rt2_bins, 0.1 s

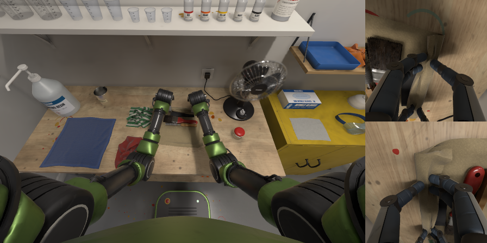R 661 -75 930, 11 0 -99, -99 4 -11, 7, tips 0 -12 144, 12 13 146, -12 12 146. L 672 93 931, 11 0 -99, 99 3 11, 9, tips 0 16 146, 12 -7 148, -12 -13 146. Base. Head 0 58. Camera 101 0 1677, 53 0 -85, 0 -100 0

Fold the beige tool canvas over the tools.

0 128 128 128 128 128 128 255 128 128 128 128 128 128 128 128 128 128 128 128 128 128 128 255 128 119 122 128 136 123 128 135 124 128 128 128 128 128
